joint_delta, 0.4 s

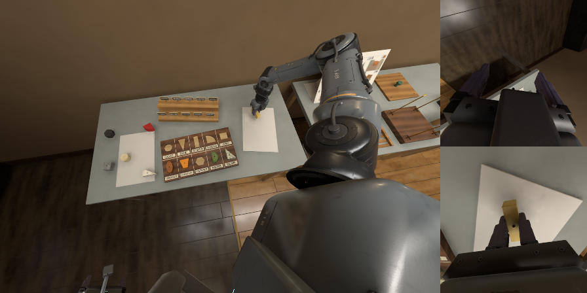R joints 48 84 -98 78 -40 5 -59, 264 -650 55, 0 0 -100, -56 -83 1, 23. L joints -14 -5 19 131 -3 -84 88, 409 373 215, 49 17 -85, 83 22 52, 94. Torso joints 558. Base. Head -60 69. Camera 188 -49 865, 18 -32 -93, -87 -50 0

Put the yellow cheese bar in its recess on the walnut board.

R529436548578420403633496 L500500500500500500500500 B500500500
